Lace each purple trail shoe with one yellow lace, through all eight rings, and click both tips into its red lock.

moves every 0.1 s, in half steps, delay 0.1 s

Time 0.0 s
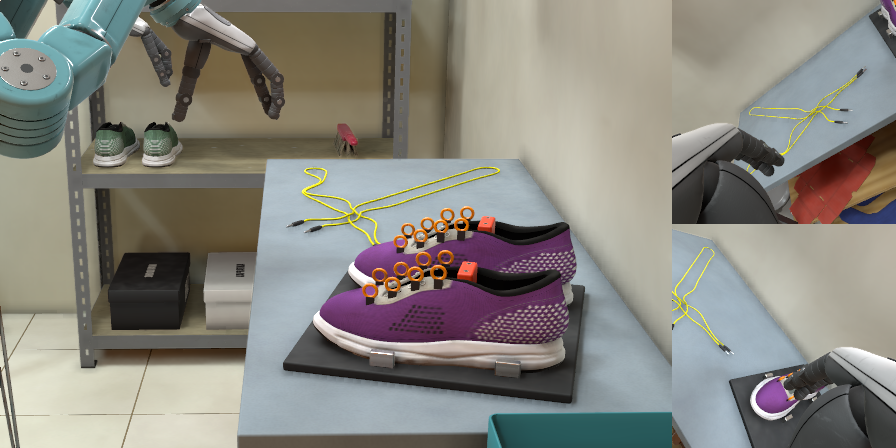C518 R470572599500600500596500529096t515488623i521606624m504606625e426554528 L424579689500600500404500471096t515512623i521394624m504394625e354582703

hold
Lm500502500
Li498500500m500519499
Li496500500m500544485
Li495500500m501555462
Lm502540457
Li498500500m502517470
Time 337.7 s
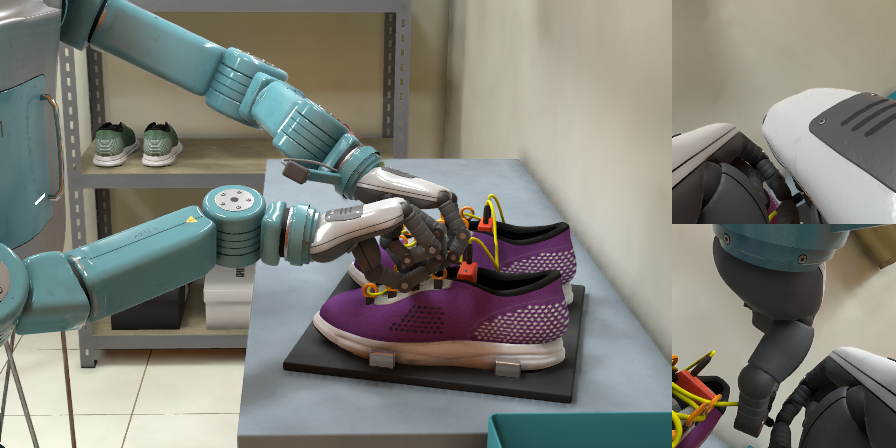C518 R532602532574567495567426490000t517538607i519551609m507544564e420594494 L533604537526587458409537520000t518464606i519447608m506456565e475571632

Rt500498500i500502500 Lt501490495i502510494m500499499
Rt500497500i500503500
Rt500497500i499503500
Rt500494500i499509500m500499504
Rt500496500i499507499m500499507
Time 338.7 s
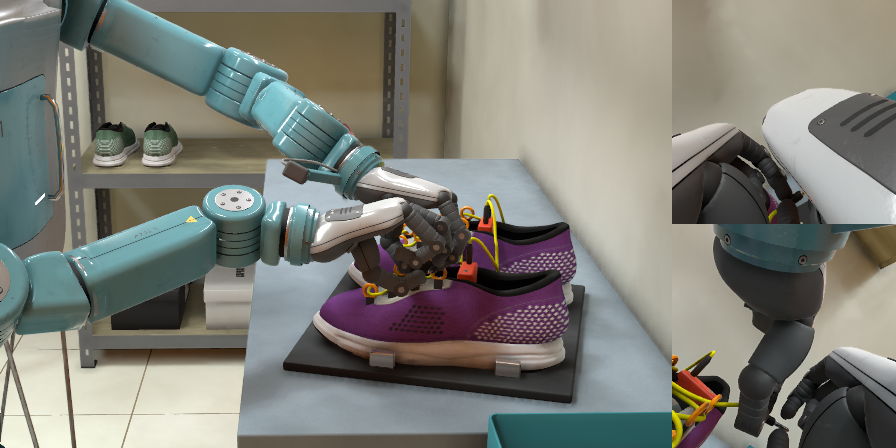C518 R531602532574567495567426490004t517533607i518561608m507543572e420594494 L533604537526587458409537520000t518463606i520447608m506455563e475571632

R498496492 L500496502502502501500
R496494484501498498500 L502488501511502503500
R491494480503494495500 L502476501520502505500
R484492475506490490500 L502462501528502505500
R477490473508484484500 L503452503532504506500
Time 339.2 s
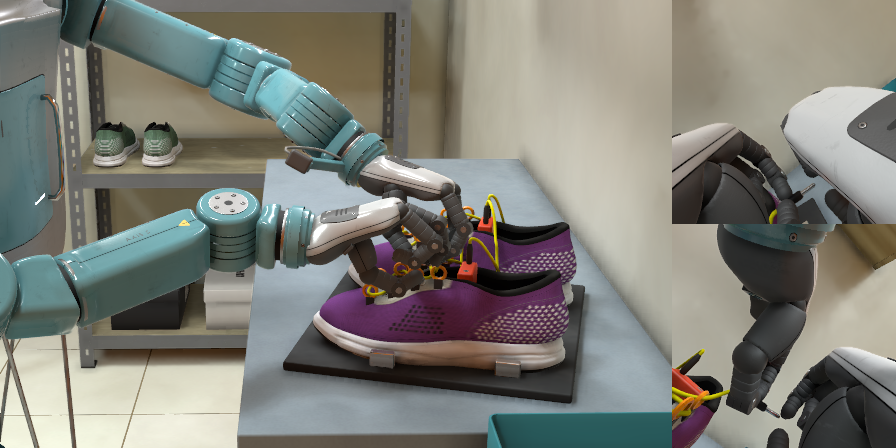C518 R530601529575566498565425491004t517533607i518561608m506543574e418594491 L533600538523591466409533524000t518463606i520447608m506455563e476568631

R473490476511478479500 L507436502533506502500e516428471
R472492478513478478500 L513420503532510496500
R477494483510482483500 L517406502529512491500
R487498489506488490500 L519398501526514489500
R495500495 L519394501526514487500
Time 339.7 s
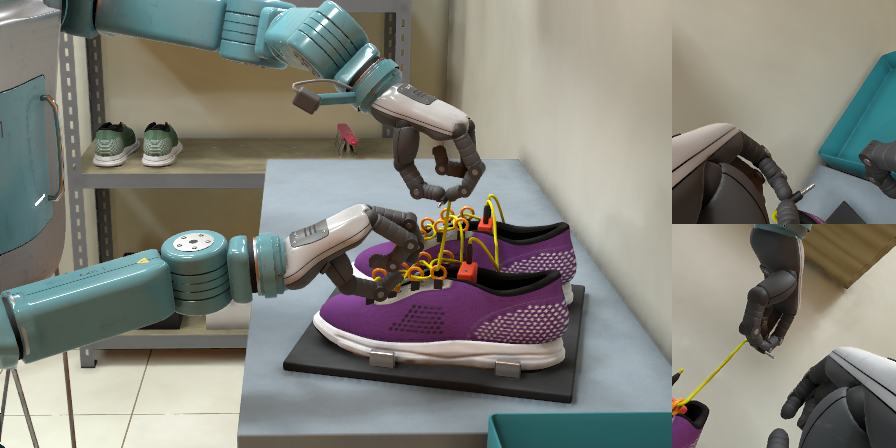C518 R524598524584552516554416494004t517533607i518561608m506543574e407598485 L536581539525596490412526539000t518463606i520447608m506455563e479551624

R498500499501498498500 L519394501525516485500
L519396501527516485500e491426473
L521396503527514485500e486426468
L519402501525514485500e483434465
L519416501525516485500e480444470
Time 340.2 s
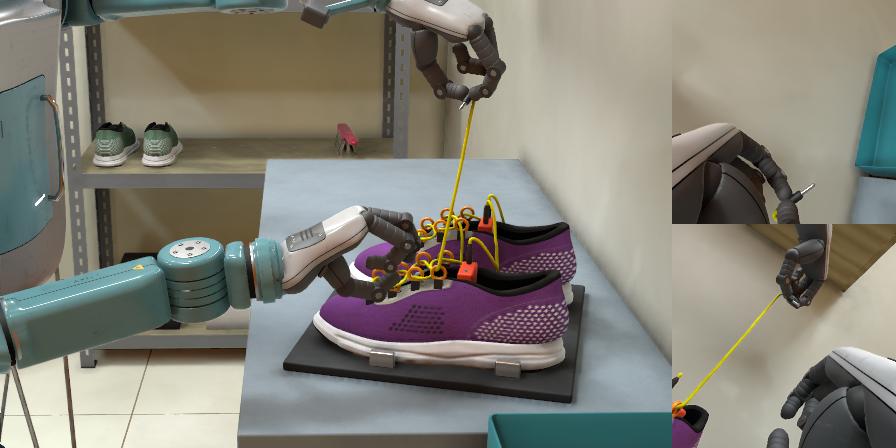C518 R524598523584551518552415494004t517533607i518561608m506543574e405599486 L542554540536593509422525557000t518463606i520447608m506455563e478532617

L516448500524516482500e485460483
L514494497523516478500e497494497
L511538495521516476500e509520510
L509564496520518474500
L507574494520518474500
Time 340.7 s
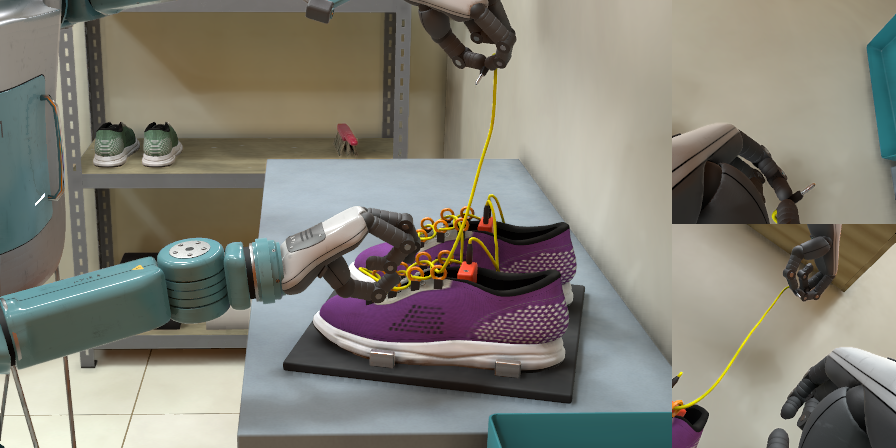C518 R524598523584551518553415494004t517533607i518561608m506543574e405599486 L546551540557579521438525574000t518463606i520447608m506455563e476528615

L507576494520518474500
L509576494520518474500
L507576494520518474500
L507576494520518474500
L507576494520518474500e501538504
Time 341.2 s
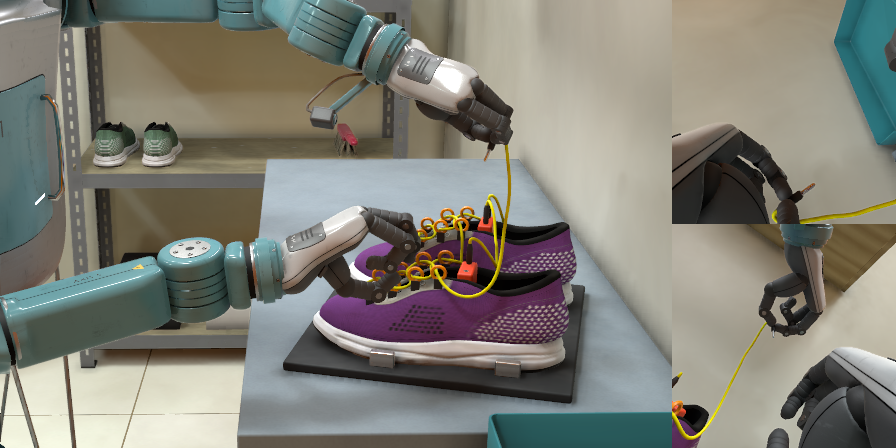C518 R524598523584551518553415494004t517533607i518561608m506543574e405599486 L549568539575561523455523586000t518463606i520447608m506455563e478537617

L506574499521518476500e500536502
L500568500523518478500e499534502
L495564503526516481500e497530505
L489560507529516483500e500524506
L483556516526516481500e503520520
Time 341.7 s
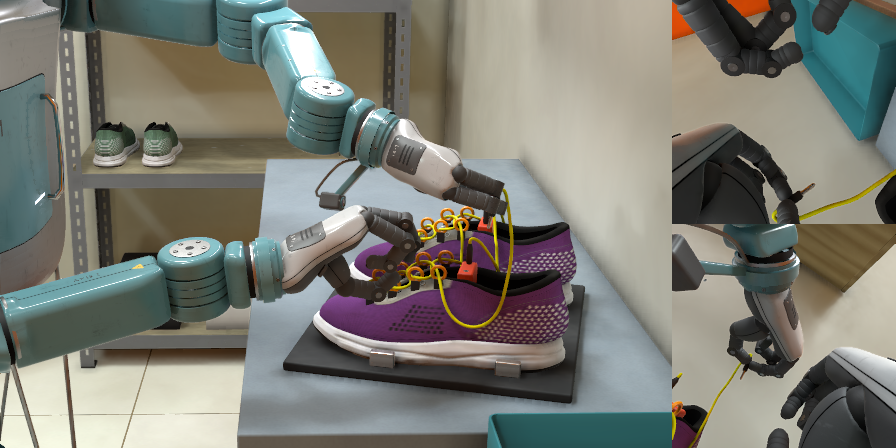C518 R524598523584551518553415494004t517533607i518561608m506543574e405599486 L549585539589540521472511596000t518463606i520447608m506455563e478547618

L477550531522516480500
L475542539514516482500
L478534536508514484500
L486526526503508489500
L493518512
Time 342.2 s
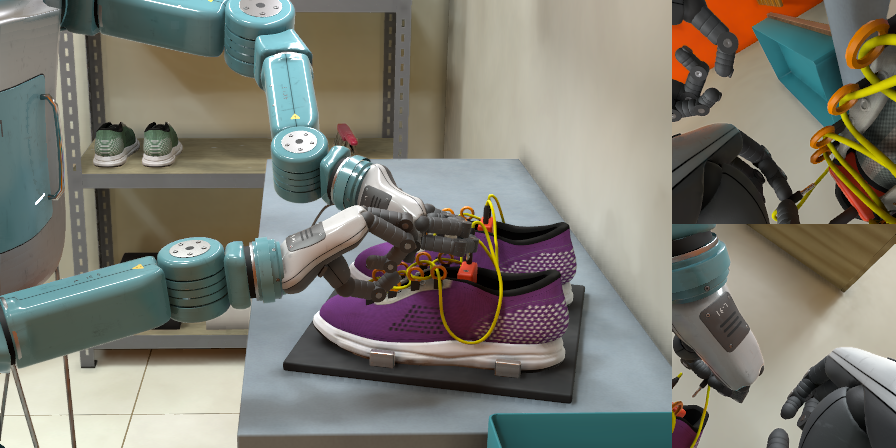C518 R524598523584551518553415494004t517533607i518561608m506543574e405599486 L544596546597522513486500599000t518463606i520447608m506455563e480552627

L499508504500500498500
hold
L502500500500500500500
L500500500
hold
hold
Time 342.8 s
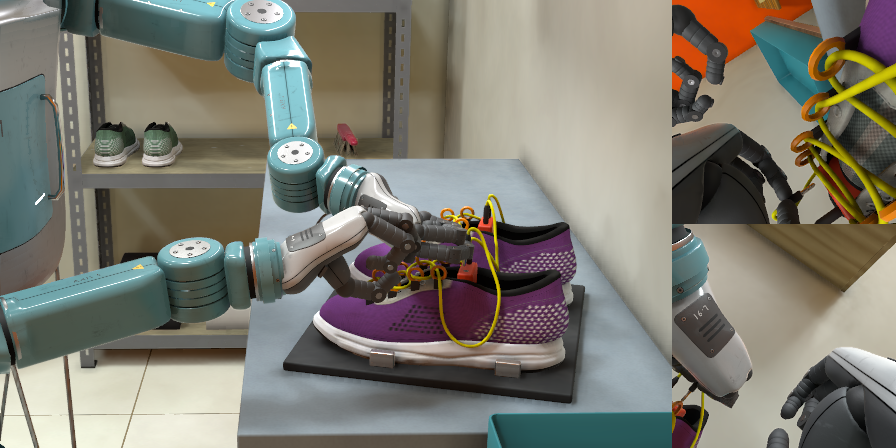C518 R524598523584551518553415494004t517533607i518561608m506543574e405599486 L544598547597521513487500599000t518463606i520447608m506455563e479554629

hold
Lt502490495
hold
L500500500499500496500
L500502500498500492500
L500506500498500490500
L500510500497500488500
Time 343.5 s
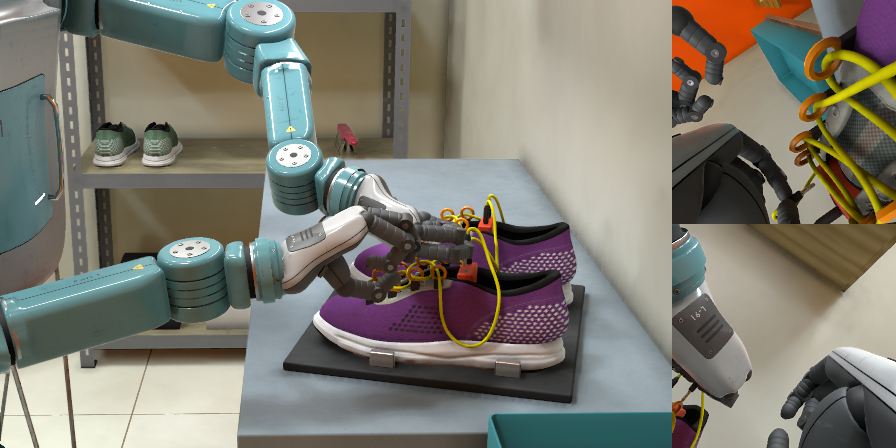C518 R524598523584551518553415494004t517533607i518561608m506543574e405599486 L544598547598518512487501599000t518463606i520447608m506455563e479555629

L498512500
L498512500499500496500
L500510502
L500508500
hold
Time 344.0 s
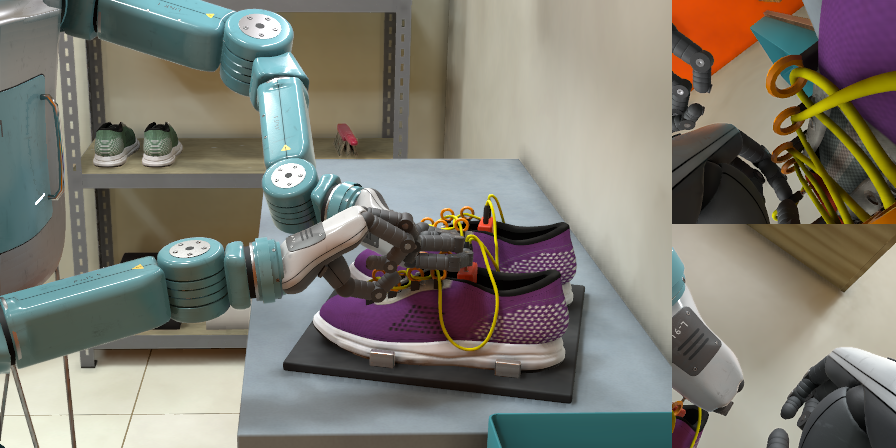C518 R524598523584551518553415494004t517533607i518561608m506543574e405599486 L544600547598513512487503599000t518463606i520447608m506455563e478559628

L500502500
L500502500
hold
hold
L500506500t503488493i502512491
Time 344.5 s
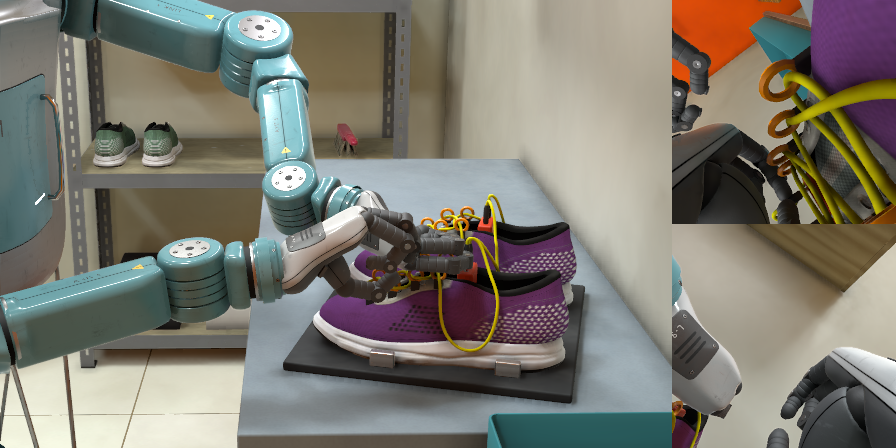C518 R524598523584551518553415494004t517533607i518561608m506543574e405599486 L544600547598513512487503599000t518463606i520447608m506455563e478559628

L500510500t503485491i502515489
L500516500
L500520498t503484491
L500522500
L500520500
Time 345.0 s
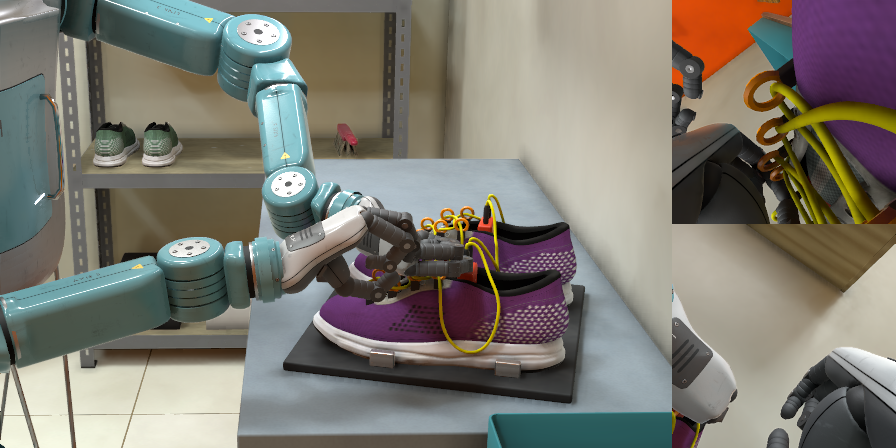C518 R524598523584551518552415494004t517533607i518561608m506543574e405599486 L544603547598512512487503599000t517463606i519447608m506455563e478561627

Le499504494
hold
hold
hold
L500512500
L500506500
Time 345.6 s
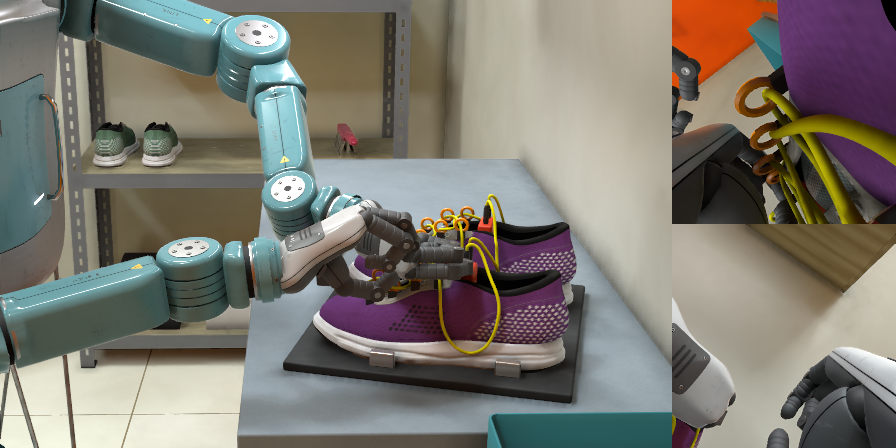C518 R523598523584551518552415494004t517533607i518561608m506543574e405599486 L544603547598512512487504599000t516463606i519447608m506455563e478561626

L500502500
L500498500
hold
hold
L500508500
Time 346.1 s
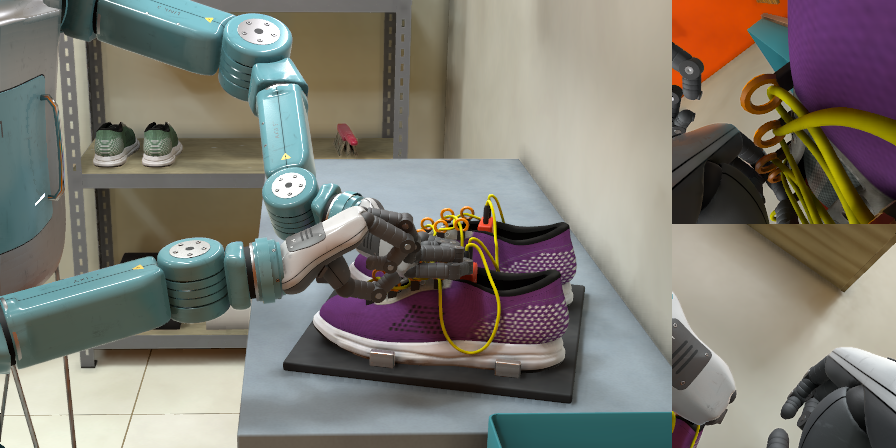C518 R524598523584551518553415494004t517533607i518561608m506543574e405599486 L544603547598513512487503599000t517463606i519447608m506455563e478560627

L500514500
L500516500
hold
L500508500
L500502500
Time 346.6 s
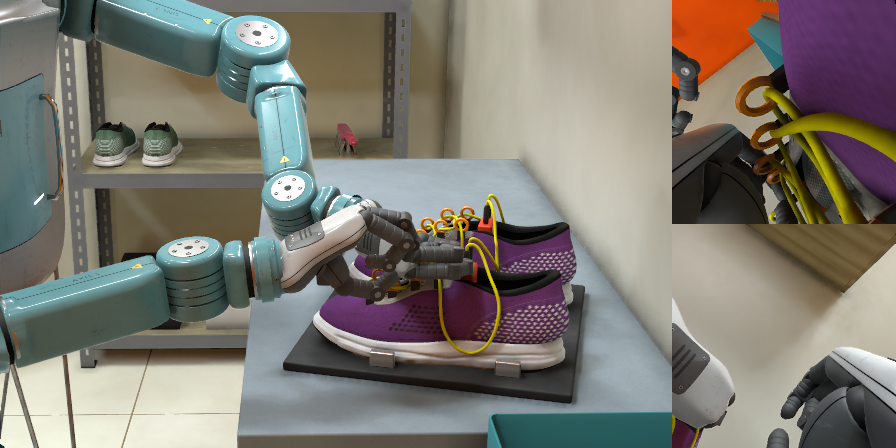C518 R523598523584551518552415494004t517533607i518561608m506543574e405599486 L544603547598512512487503599000t517462606i519447608m506455563e478561627

hold
L500502500
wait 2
Rt500494500i499505500 Lt502492496i501508495
Rt499489500i499511500 Lt499500500i500501500
Rt499488500i499512500 L500500500t500501500i500499500
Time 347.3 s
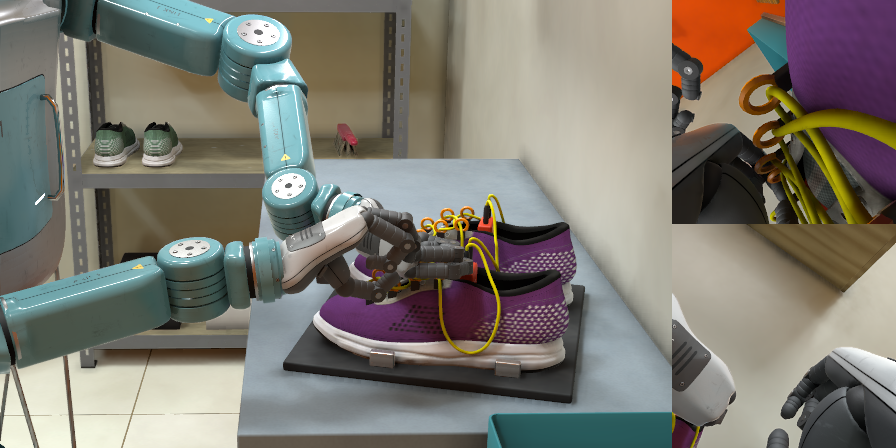C518 R524598523584551518553415494006t517532607i518563608m506543574e405599486 L544603547598513512487503599000t517463606i519447608m506455563e478560627

Lt500502500i500498500
Lt501502500i500498500
Lt500503500i500497500
Lt500508500i499490499m500501504
Lt499513500i498485499m500500506
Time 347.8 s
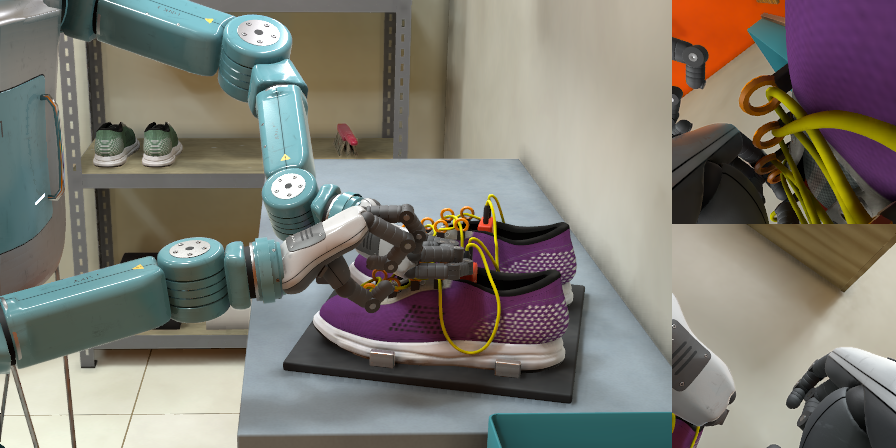C518 R524598523584551518553415494024t516520607i517574608m506543574e405599486 L544603547598513512487503599001t517465606i519444609m506455563e478560627

Lt498515501i498484499m500500506
Lt500509501m500500506
Lt500505500m500501505
hold
Lt501502499
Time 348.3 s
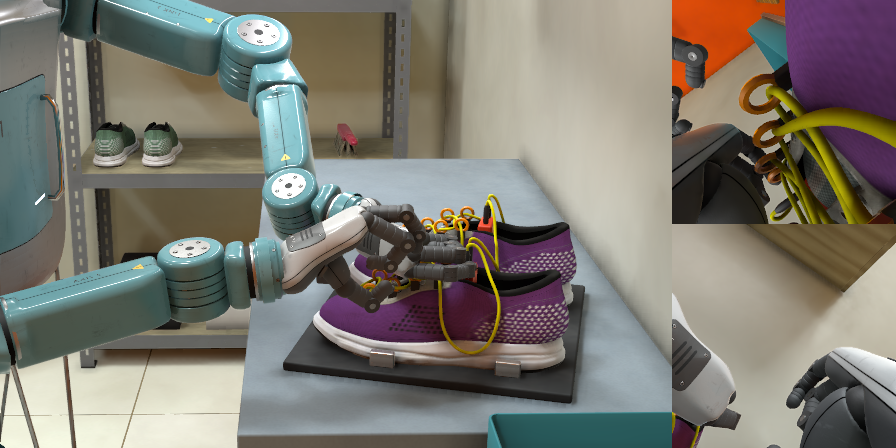C518 R524598523584551518553415494024t516520607i517575608m506543574e405599486 L544603547598513512487503599025t515481607i517426607m506456572e478560627

R500498498500502502500 Lm500500501
R498486492501504506500 Lt502501500
R493470481502506510500
R488454468502510518500 L498500499t502500500
R484442459504514524500e519420427 L494496500
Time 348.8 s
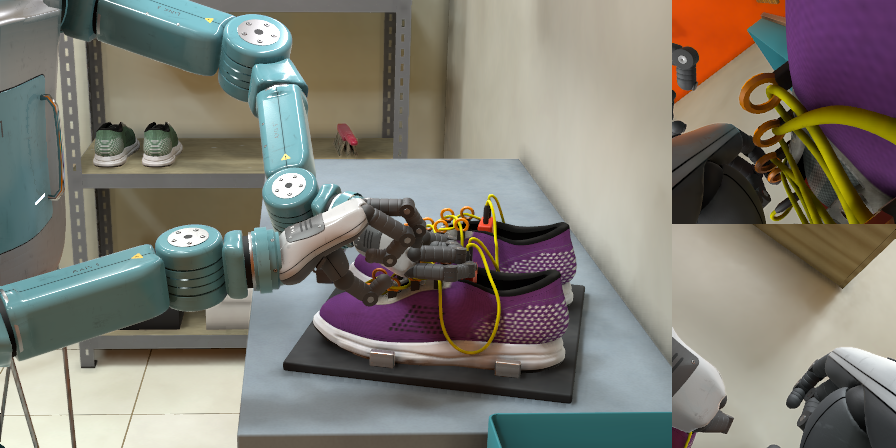C518 R523595522583554516555417492024t516520607i517575608m506543574e406595481 L544603547598513512487503599026t516483606i517426607m506457574e478560627

R484444461504516526500 L489488499499498502500
R486456468503512522500 L485480498499496504500t502499500
R491472480501506514500 L485472498499494511500t500499500
L489466497497488519500t499499500e507462496
R500498498500502502500 L493462496497484528500t498499500
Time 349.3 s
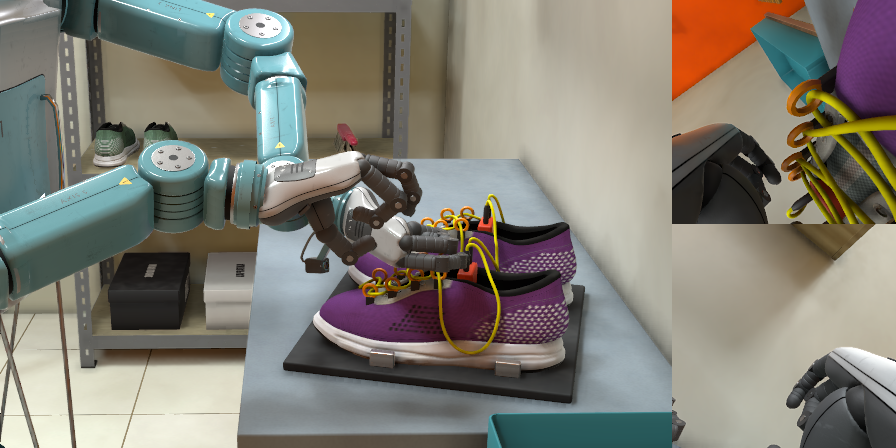C518 R519583512573568510568429483024t516520607i517575608m506543574e409579468 L541598547597519515484503599026t518482606i517426607m506457574e479555628

L493460496497484530500
L491458504497484530500
L492454518496486526500
L491448537497488519500
L490442558497490513500
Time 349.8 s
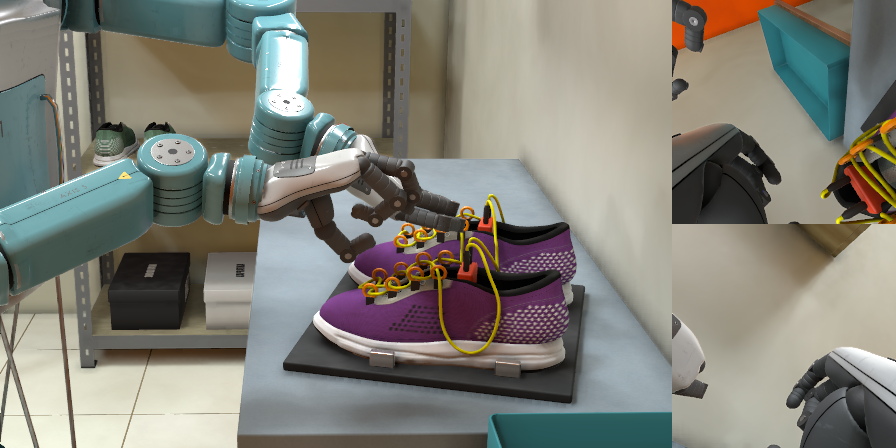C518 R519583512573568509568429482024t516520607i517575608m506543574e409580468 L538589548588540526471500596025t516481606i517426607m506457574e480547628

L488438569497492511500e506452566
L489438571498494509500e502452565
L490448558498494507500e498464558
L494464541e497478538
L498482523e498486523
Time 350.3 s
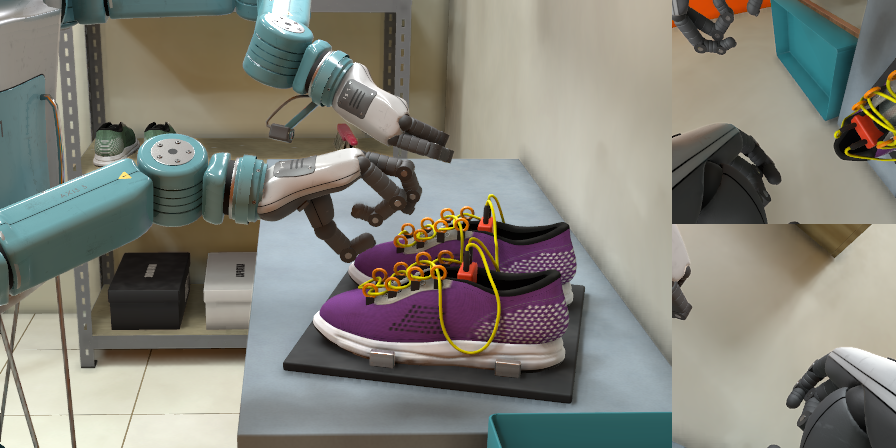C518 R519583512573568509568429482024t516520607i517575608m506543574e409579468 L535575564582549530465500594025t516481606i517426607m506457574e481536643

hold
L500498502
R500498500
L500500500
hold
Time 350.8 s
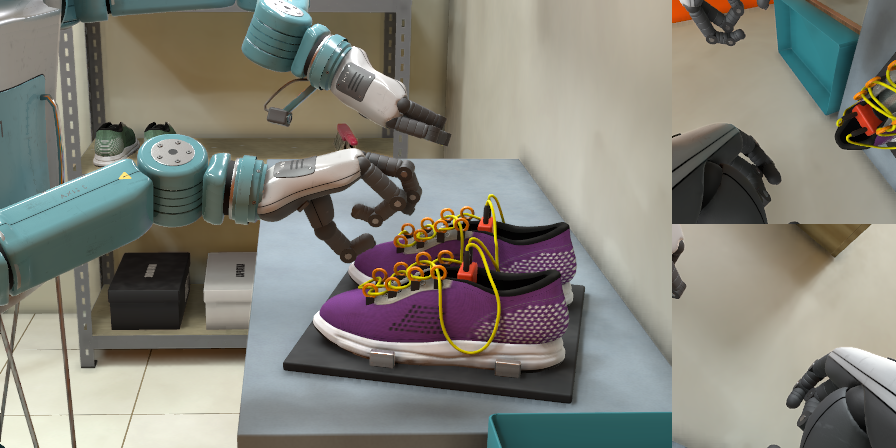C518 R519583512573568509568429482024t516520607i517575608m506543574e409580468 L535572567581550531464500593025t516481606i517426607m506457574e481534646

hold
hold
hold
hold
hold
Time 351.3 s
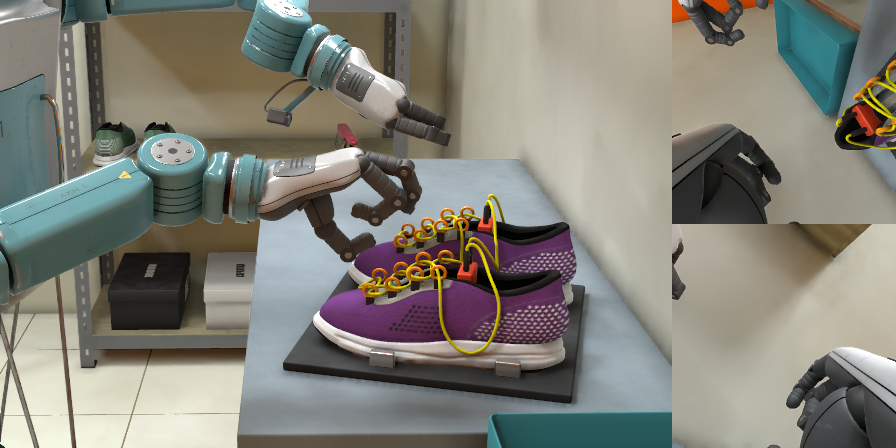C518 R519583512573568509568429482024t516520607i517575608m506543574e409579468 L535572567581550531464500593025t516481606i517426607m506457574e481534646

hold
hold
hold
hold
hold
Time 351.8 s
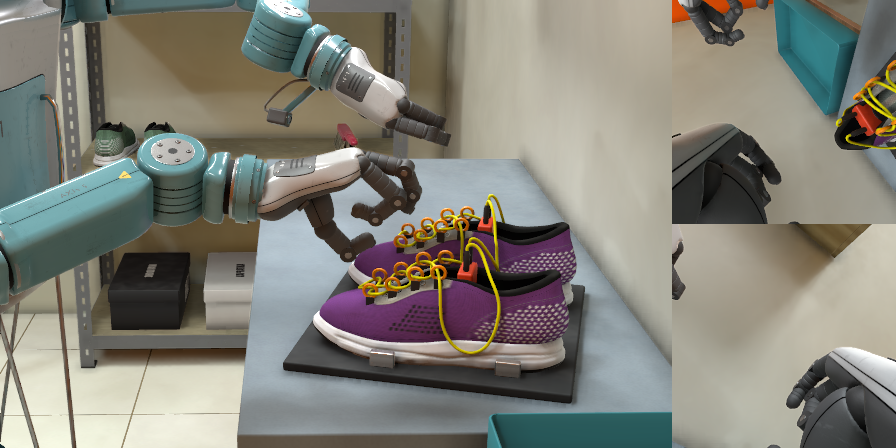C518 R519583512573568509568429482024t516520607i517575608m506543574e409579468 L535572567581550531464500593025t516481606i517426607m506457574e481534646

done
